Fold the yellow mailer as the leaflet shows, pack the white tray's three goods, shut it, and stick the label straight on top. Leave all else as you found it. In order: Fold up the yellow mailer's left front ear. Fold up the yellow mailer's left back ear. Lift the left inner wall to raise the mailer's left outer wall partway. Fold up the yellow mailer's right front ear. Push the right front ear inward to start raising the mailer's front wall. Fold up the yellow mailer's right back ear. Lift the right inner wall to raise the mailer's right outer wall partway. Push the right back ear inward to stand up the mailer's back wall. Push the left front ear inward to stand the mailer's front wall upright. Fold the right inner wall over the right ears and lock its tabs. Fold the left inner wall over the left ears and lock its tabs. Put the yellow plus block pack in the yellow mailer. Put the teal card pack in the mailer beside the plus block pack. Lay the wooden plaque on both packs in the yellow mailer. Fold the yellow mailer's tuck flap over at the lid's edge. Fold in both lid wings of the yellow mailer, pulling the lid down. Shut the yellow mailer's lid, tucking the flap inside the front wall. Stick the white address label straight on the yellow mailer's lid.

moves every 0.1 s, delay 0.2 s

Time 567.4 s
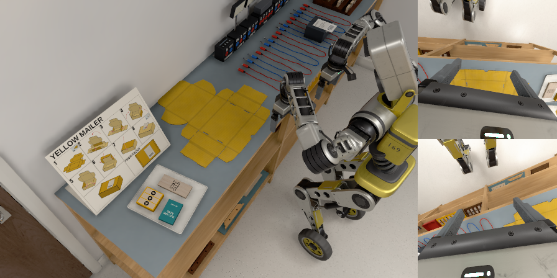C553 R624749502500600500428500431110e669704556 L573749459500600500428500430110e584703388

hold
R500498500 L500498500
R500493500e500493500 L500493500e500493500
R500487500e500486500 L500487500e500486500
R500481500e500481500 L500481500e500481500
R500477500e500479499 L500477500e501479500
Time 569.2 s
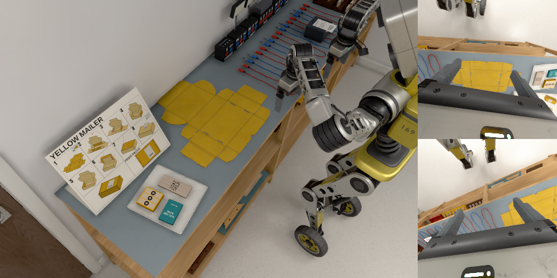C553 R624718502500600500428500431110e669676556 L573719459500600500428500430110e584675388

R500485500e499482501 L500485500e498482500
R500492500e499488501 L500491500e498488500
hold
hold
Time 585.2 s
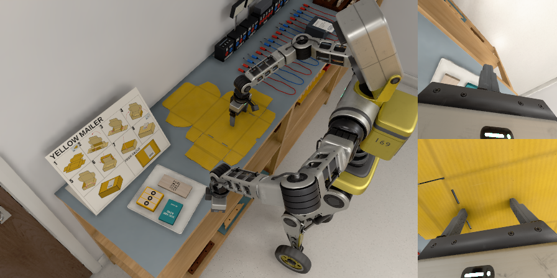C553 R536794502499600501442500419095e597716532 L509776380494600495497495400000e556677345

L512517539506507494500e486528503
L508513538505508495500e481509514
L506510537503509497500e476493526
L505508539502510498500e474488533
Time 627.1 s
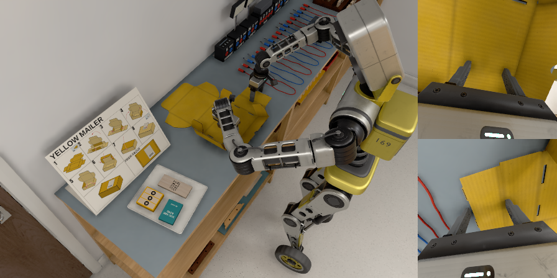C553 R559794538498600496442496419077e624712558 L524793485517596524581500441070e530729403

R495487495490500507500
R494480494487499509500
R492478491486499510500
R490476488485500511500
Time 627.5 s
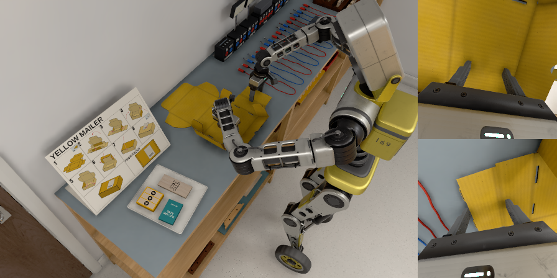C553 R558792537494599491442489419078e627712560 L524793485517596524581500441070e530729403

R488475486485500511500
R485477481486499510500e508499503
R484482480488499508500
R487490485491499506500
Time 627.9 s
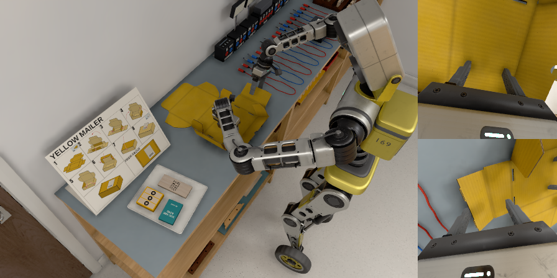C553 R557781534481594473445467423078e635712563 L524793485517596524581500441070e530729403

R494498495494500504500
R506504511
R514509523
R516521526
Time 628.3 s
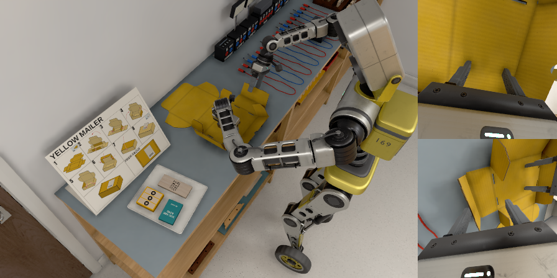C553 R553775529474589463448455428076e637711564 L524793485517595524581500441070e530729403

R511532519
R498530500
R485520482
R477507472502500499500e472501492
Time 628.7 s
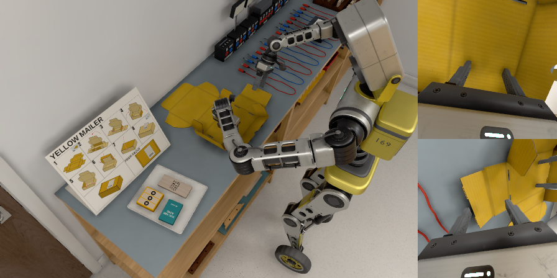C553 R559781538473588462449453428076e644715565 L524793485517596524581500441070e530729403

R477496470503500498500e470493492
R480485474503500498500
R485477481502500498500
R487475485
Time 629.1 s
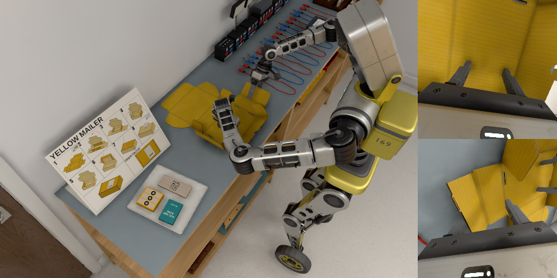C553 R553786528474589464448455427076e634716562 L524793485517596524581500441070e530729403

R486477484499499500491
R484481481499499500500
R483486479499500500489
R482492479
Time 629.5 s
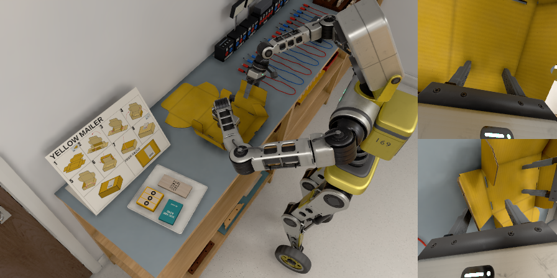C553 R548777522476591466447459426075e628711560 L524793485517596524581500441070e530729403

R483497479499500501494e482497490
R484500481e483497490
R486503484
R490505489
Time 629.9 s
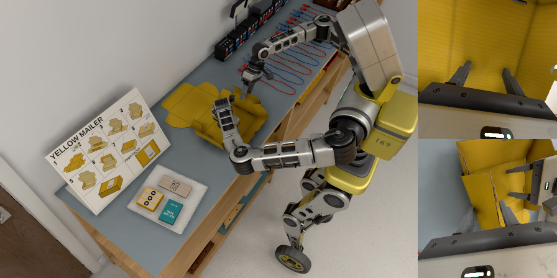C553 R542771513476591466447458426052e620709556 L524793485517596524581500441070e530729403

R493504494499500500504
R500499503
R506492512
R511485519500500499500
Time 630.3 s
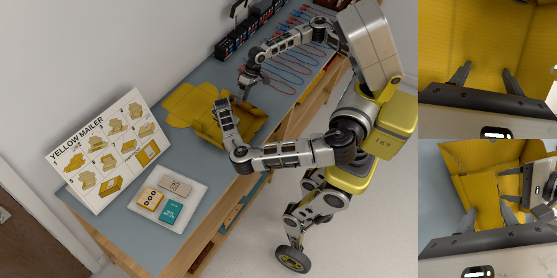C553 R537771506475591466448458426053e616709553 L524793485517596524581500441070e530729403

R513482521
R508489514
R501497506500500500500
hold
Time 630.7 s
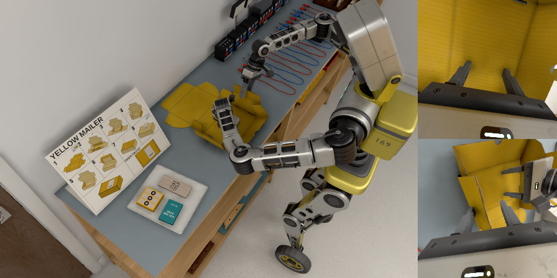C553 R541767512476591466447458426056e622707557 L524793485517596524581500441070e530729403

hold
hold
R504489510502500498500
R510477518504500496500
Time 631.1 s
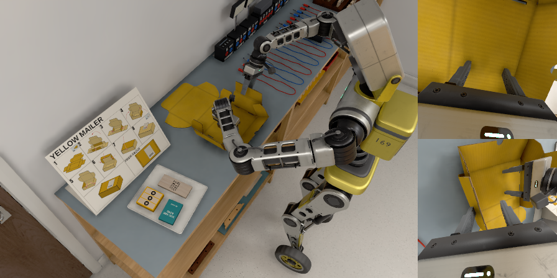C553 R543764514476591466448458426056e623706558 L524793485517596524581500441070e530729403

R509477517504500497500e506480503
R504485512504500497460e501484500
R492496511507501498460
R480506512510501500460
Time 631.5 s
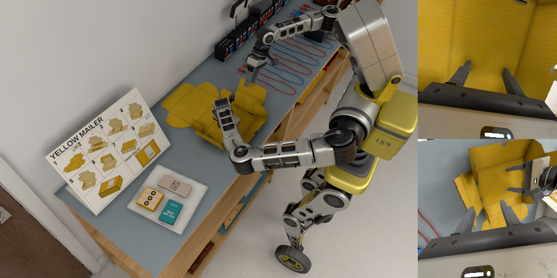C553 R547756520479593471446464424056e626701560 L524793485517596524581500441070e530729403

R471512515513501501482
R466514518516502501500
R463514519517502501500
R463515519517502501500
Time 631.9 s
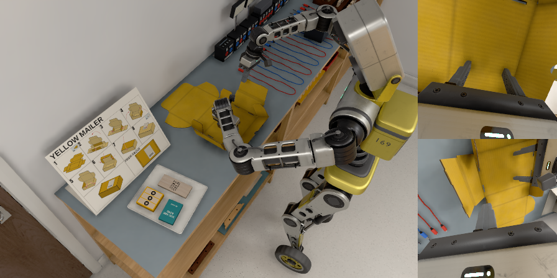C553 R538758526479597487445477420000e619698556 L524793485517596524581500441070e530729403

R462519519516502502500
R461523520513502502500e469511469
R462529519508501501500e470518466
R467535515
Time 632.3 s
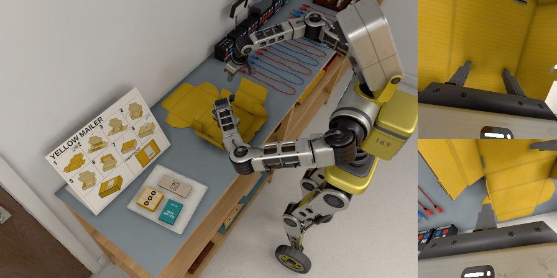C553 R522764533477597511442496418000e606699545 L524793485517596524581500441070e530729403

R479540510501500500500
R489541505
R495536502
R498527501
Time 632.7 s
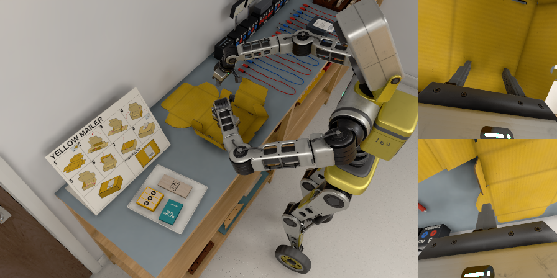C553 R512779539477596517442500419000e595710530 L524793485517596524581500441070e530729403

R501515499
R504506496
R506499496500500501500
R506495496
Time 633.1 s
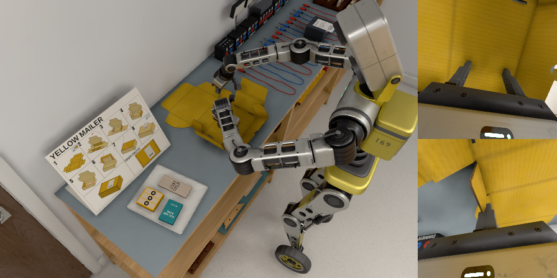C553 R512787538476596517442500419000e594717526 L524793485517596524581500441070e530729403

R506494495500500500500
R506494494
R507494493500500500500e505486510
R507493493e504487509
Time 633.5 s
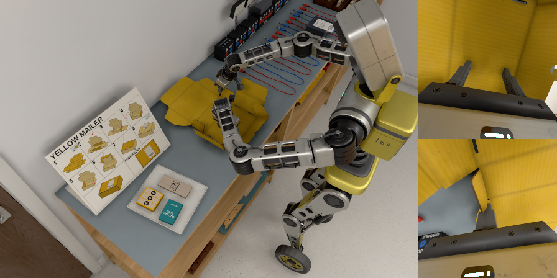C553 R514785537475595517442500419000e597713533 L524793485517596524581500441070e530729403

R508494492500500500500
R509496491
R511497489500500499500
R512499488
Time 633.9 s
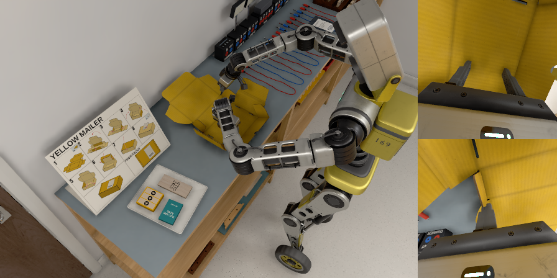C553 R517780534473594519442500419000e599708537 L524793485518596524580500440070e530729403

R513501488499499499500
R514502488
R514504487499500498500
R513506488500500498500
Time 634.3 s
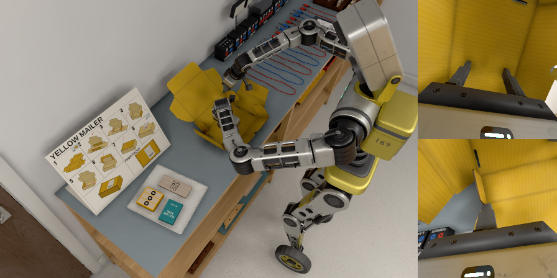C553 R521777531471593520442500419000e602705541 L524793485518596524580500440070e530729403

R513508488500500499500
R513510489499500499500
R512512491
R510514493e501500501
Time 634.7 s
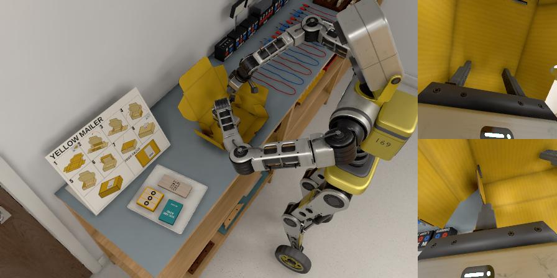C553 R527776526469593522442500419000e604702544 L524793485517596524580500440070e530729403

R508515495
R506516497
R504517499
hold
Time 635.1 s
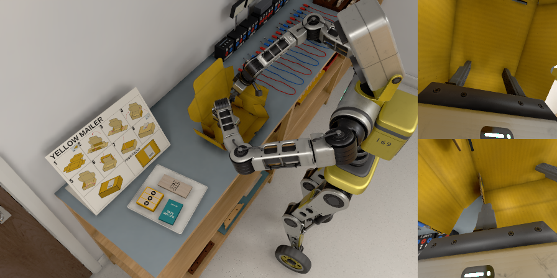C553 R531777522469593521442499418000e605701545 L524793485517596524580500440070e530729403

R500515503
R499515504
hold
hold
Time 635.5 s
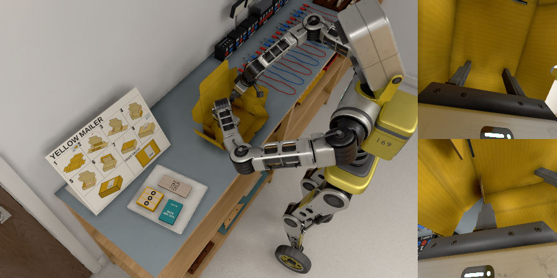C553 R532778521470593521442499418000e606701545 L524793485517596524580500440070e530729404

R500515504 L503507498
R501516503 L505493497
R502516503 L506472496500499500500e494485489
R503516503 L504452496e492477489
L503449491498499501500e493475488
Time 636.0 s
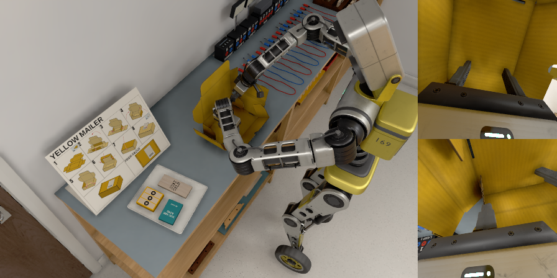C553 R532778521470593520442499418000e606701545 L526792484518596523580499440070e530729402

L501454485496499502478e495476487
R499513505 L497468470492499505500e497479482
L493484457487500508500e498481480
L491500453485500510500
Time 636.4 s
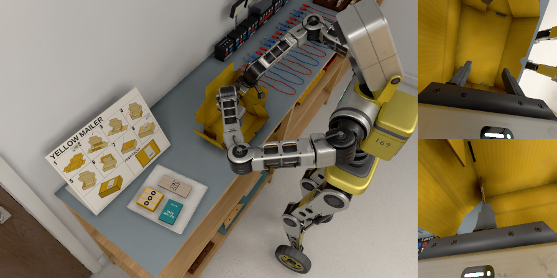C553 R533779520470593520442499418000e606701545 L528771480515597522581501442053e527718397

L491510458487500509500
L494519475492500505500
L497524491
L498520500
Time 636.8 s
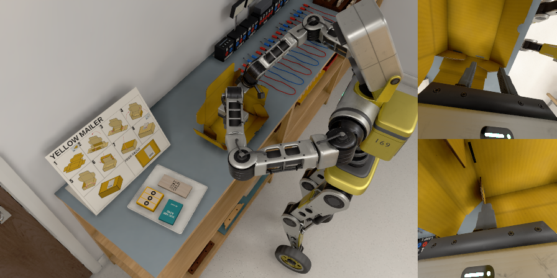C553 R533779520470593520442499418000e606702545 L525768461501600503582501442048e527713387

L497513502
L495509504
L493508505
L491509507
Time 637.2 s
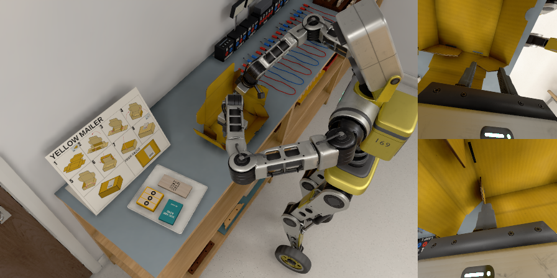C553 R533779520470593520442499418000e606702545 L524775458500600500582500442048e527716387

L489509509
L487511510
L486512510
L486513510
